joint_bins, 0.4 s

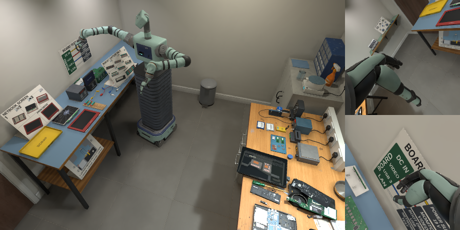R joints -38 89 45 87 91 -83 68, 312 -709 332, 0 0 -100, 58 -82 0, 15, tips 13 26 104, 20 53 105, 5 53 105. L joints 64 90 -53 113 96 -76 66, 479 341 344, 0 0 -100, -100 0 0, 81, tips 13 10 103, 18 -89 104, 3 -89 105. Torso joints 376. Base. Camera 1484 1328 1413, -58 -42 -70, -57 82 -2

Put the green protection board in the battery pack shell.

127 127 130 129 128 127 128 47 128 128 128 128 128 128 128 128 128 128 129 128 129 128 129 128 255 128 128 128 128 128 128 128 128 128 128 164 111 170
